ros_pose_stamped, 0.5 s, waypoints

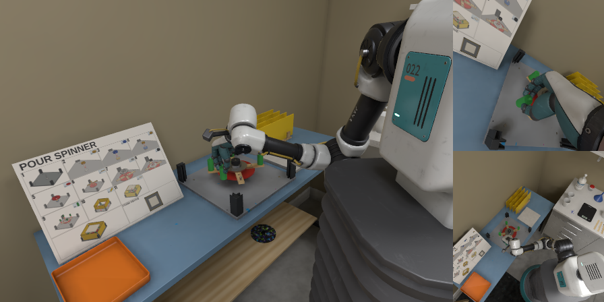R 364 -416 141, 1 0 -100, 53 -85 1, 16, tips 15 32 124, 23 62 125, 6 63 125, -10 43 56, -22 42 51. Base. Camera 314 346 573, 4 -90 -44, -100 -2 -5
pose: {position: {x: 0.3645, y: -0.4156, z: 0.1412}, orientation: {x: 0.961, y: 0.276, z: 0.004, w: 0.002}}
gripper: {position: 0.0159}
thumb: {thumb_x: 0.0148, thumb_y: 0.0316, thumb_z: 0.1237}
index: {index_x: 0.0233, index_y: 0.0621, index_z: 0.1248}
middle: {middle_x: 0.0057, middle_y: 0.0630, middle_z: 0.1252}
ring: {ring_x: -0.0100, ring_y: 0.0427, ring_z: 0.0556}
little: {little_x: -0.0219, little_y: 0.0420, little_z: 0.0508}
base: {forward: 0.0000, left: 0.0000, turn_left: 0.000}

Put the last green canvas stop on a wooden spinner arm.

pose: {position: {x: 0.3044, y: -0.4556, z: 0.1305}, orientation: {x: 0.980, y: 0.197, z: 0.003, w: -0.005}}
gripper: {position: 0.0015}
thumb: {thumb_x: 0.0148, thumb_y: 0.0450, thumb_z: 0.1203}
index: {index_x: 0.0224, index_y: 0.0566, index_z: 0.1238}
middle: {middle_x: 0.0057, middle_y: 0.0550, middle_z: 0.1222}
ring: {ring_x: -0.0102, ring_y: 0.0429, ring_z: 0.0554}
little: {little_x: -0.0214, little_y: 0.0417, little_z: 0.0511}
base: {forward: 0.0000, left: 0.0001, turn_left: 0.001}
